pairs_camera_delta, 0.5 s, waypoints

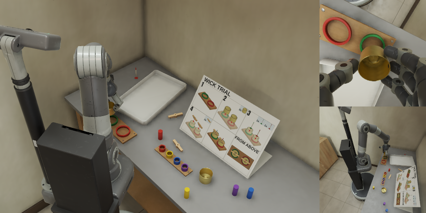R -247 -4 1801, 3 68 74, -89 -31 32, 53, tips 0 -37 176, 30 28 177, 0 39 179, -30 28 177. Base. Camera 1339, 1 -74 -68

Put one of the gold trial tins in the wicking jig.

position x=+2 y=+15 z=+10 rotation rx=-0.3 ry=-0.1 rz=+0.0 grip=-14 thumb thumb_x=+0 thumb_y=+7 thumb_z=-2 index index_x=+0 index_y=+0 index_z=+0 middle middle_x=+0 middle_y=-12 middle_z=-2 ring ring_x=+0 ring_y=+0 ring_z=+0 | base forward=+0 left=+0 turn_left=+0.0
